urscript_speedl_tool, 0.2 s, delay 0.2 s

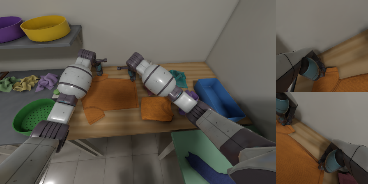R -46 596 618, 0 100 -5, -9 5 99, 0, tips 21 49 154, 29 66 155, 4 59 154. L -311 596 675, 0 100 -4, 24 -4 -97, 0, tips 20 -53 153, 32 -66 155, 5 -57 151. Base. Head -14 51. Camera 618, 0 78 63, 100 0 0

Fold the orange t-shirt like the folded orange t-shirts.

speedl(in_tool([-0.001, -0.002, -0.018, -0.07, 0.02, 0.00]), a=5) # right
rq_move(254) # right
set_thumb([0.000, 0.000, 0.000]) # right
set_index([0.000, 0.000, 0.000]) # right
set_middle([0.000, 0.000, 0.000]) # right
speedl(in_tool([0.000, 0.012, -0.030, 0.11, 0.03, 0.00]), a=5) # left
rq_move(255) # left
set_thumb([0.000, 0.000, 0.000]) # left
set_index([0.000, 0.000, 0.000]) # left
set_middle([0.000, 0.000, 0.000]) # left
set_base([0.000, 0.000, 0.00])
set_head([0.00, 0.00])
